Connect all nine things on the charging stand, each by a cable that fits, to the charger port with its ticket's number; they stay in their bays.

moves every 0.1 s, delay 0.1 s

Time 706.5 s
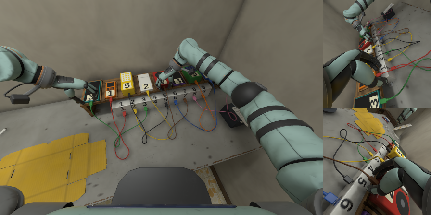C554 R503600353500600499404500473028t513519604i520559605m505560605e570564306 L429580315500600499415500448028t513481605i520440605m506440606e369529244 E500548

R505469484
R505466483500501500500
R504466485500503500500
R501466490500507500500
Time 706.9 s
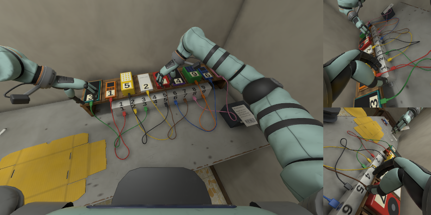C554 R504588348500600501403500474028t513519604i520559605m505560605e576560306 L429580315500600499415500448028t513481605i520440605m506440606e368529244 E500548

R500474494499507500500
R500488497
hold
hold
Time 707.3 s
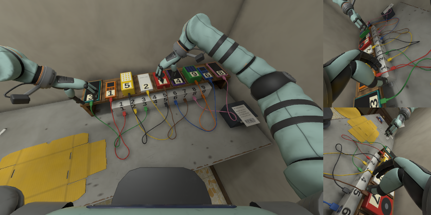C554 R504580346500600500402501482028t513519604i520559605m505560605e579555306 L429580315500600499415500448028t513481605i520440605m506440606e368529244 E500548

hold
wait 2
R502498498
hold
hold
